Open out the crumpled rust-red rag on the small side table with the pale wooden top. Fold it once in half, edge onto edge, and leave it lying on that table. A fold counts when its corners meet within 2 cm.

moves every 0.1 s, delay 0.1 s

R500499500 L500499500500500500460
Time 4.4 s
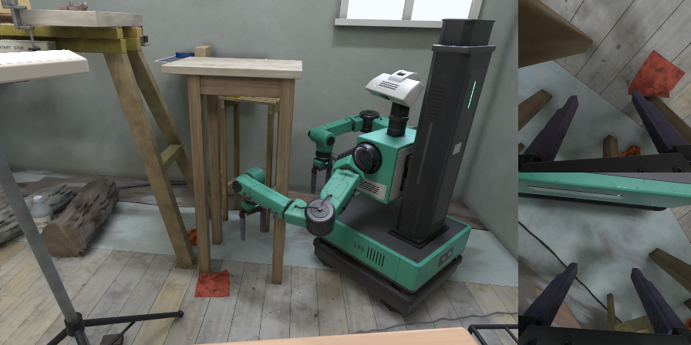C524 R571672588500600500422500438080e628603631 L498687521500600500422500438080e549635471

L498499497500506500460
L495499491500515500460
L492499485500525500472
L490499481500533500500
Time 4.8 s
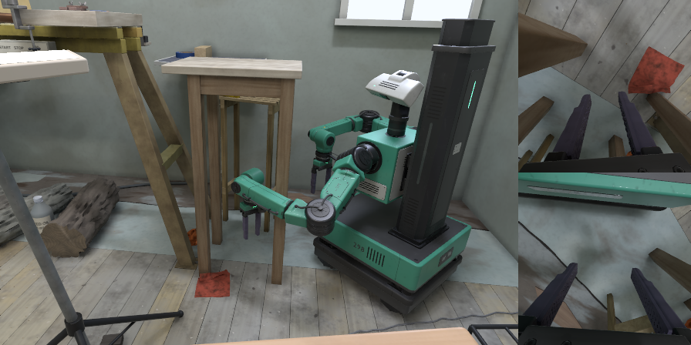C524 R571671588500600500422500438080e628603631 L496687518500600500413500450029e549635470

L489499479500537501500
L488499479500538501500
L488499479500539500500
L489499479500539500500
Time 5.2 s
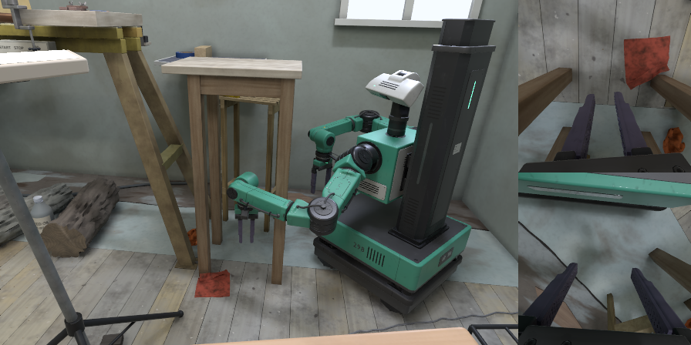C524 R571671588500600500422500438080e628603631 L492687510500600500400500495028e550632468

L491500480499538501500
L493501482498538501500
L495502483497538501500
L496502484497539501500
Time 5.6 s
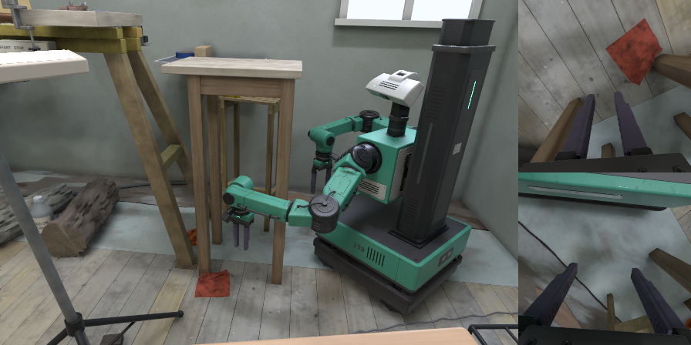C524 R571671588500600500422500438080e628603631 L487688501500600499417501556028e550630467

L496502484497539501500e504502498
L496502485497538501500e505503498
L497504486497538501500e504503499
L497504487497538500500e506505499
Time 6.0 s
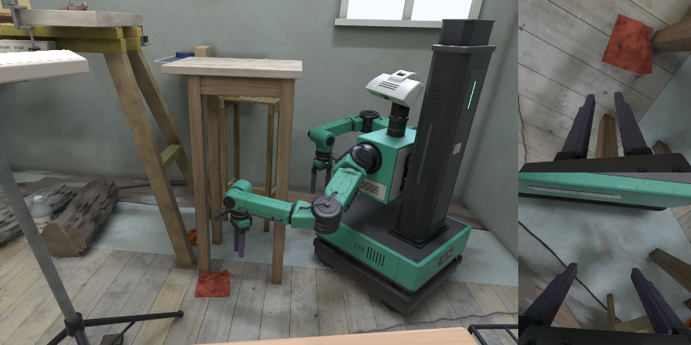C524 R571671588500600500422500438080e628603631 L486689495497600495460503592028e552630465

L497505488497538500500e504503499
L496505489497538500500e504504500
L496505491496538499500e502504501
L496507492495538499500
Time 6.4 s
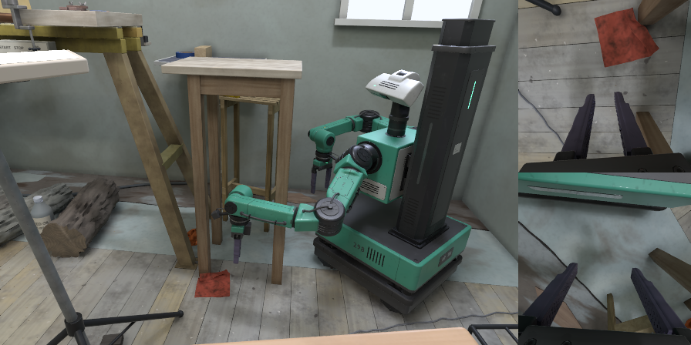C524 R571671588500600500422500438080e628603631 L484692489494600493516508598028e554631465

L495508494495538498500e498499500
L495508495495538498500e498503502
L495508496495538498500e499502502
L496509497495538498500
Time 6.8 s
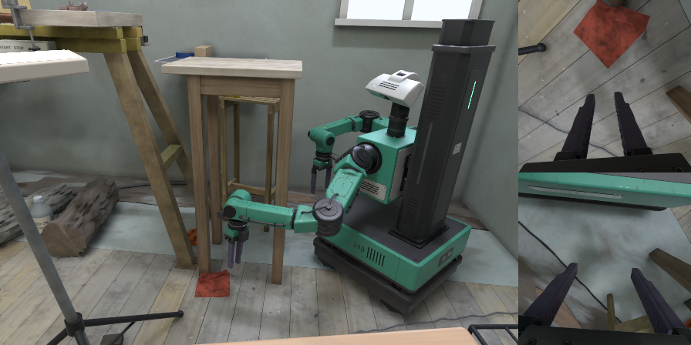C524 R571671588500600500422500438080e628603631 L482695487492599489566513574028e553632466

R501500500 L495510499495538498500
L495510499495538498500e498500501
L495512500495538498500e499505503
L495515502495538497500e496503504
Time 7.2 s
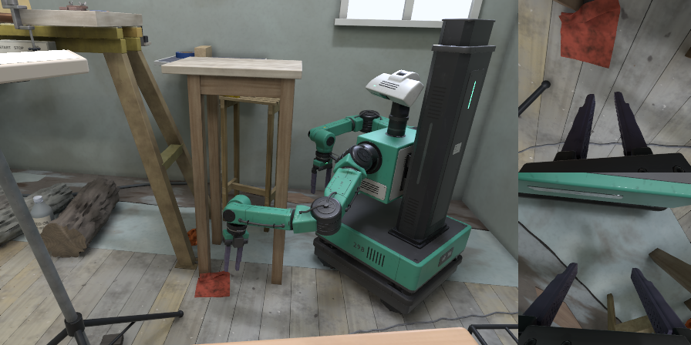C524 R571672588500600500422500438080e628603631 L480700486489599487596514526028e552631466

L494517503495537496500
L494519505495537496500
L494520506494537496500
L494520507494537496500
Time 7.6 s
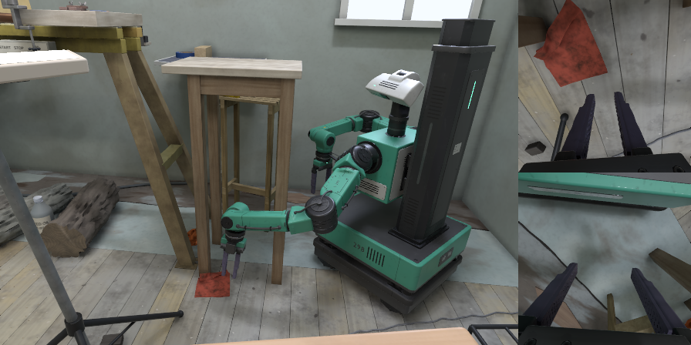C524 R571672588500600500422500438080e628603631 L477709488488598486595508470028e549631468

L495518506495532497500
L496513504497525498500
L498507503498515498500
L499502502
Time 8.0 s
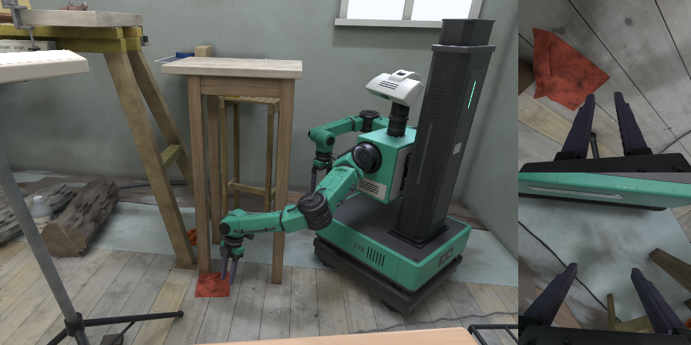C524 R571672588500600500422500438080e628603631 L475716490486598485574500433028e544630471

L500499500500501500500
hold
hold
L500506500
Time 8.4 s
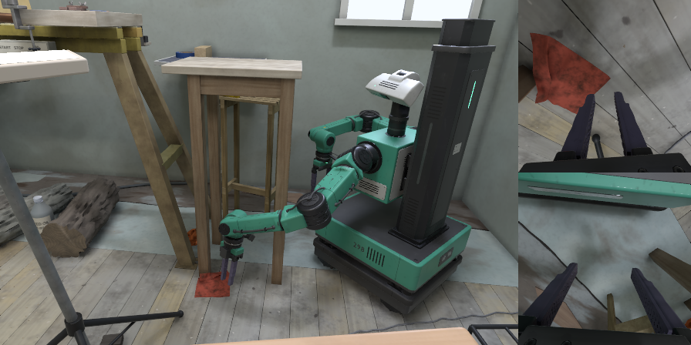C524 R571672588500600500422500438080e628603631 L475716490486598485572500431028e544630471

L500517499
L499523499
L499523499
L499518499
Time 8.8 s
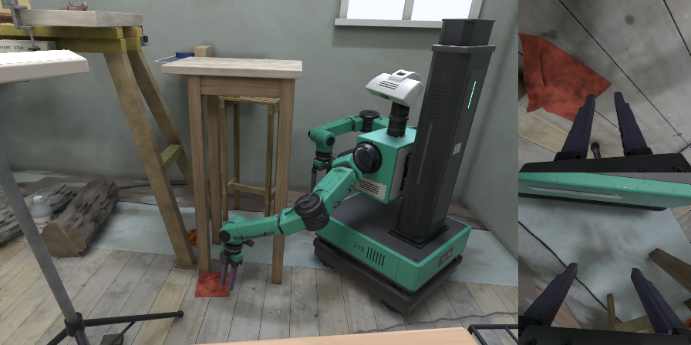C524 R571672588500600500422500438080e628603631 L475723490486598485573499431028e543632474

L500513499
L500510500
L500509500
L500506500
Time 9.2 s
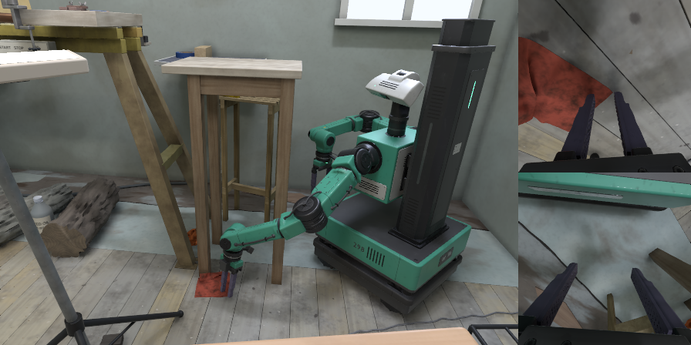C524 R571672588500600500422500438080e628603631 L475730490486598485573499431028e542636477

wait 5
L500498500
hold
L500498499
hold
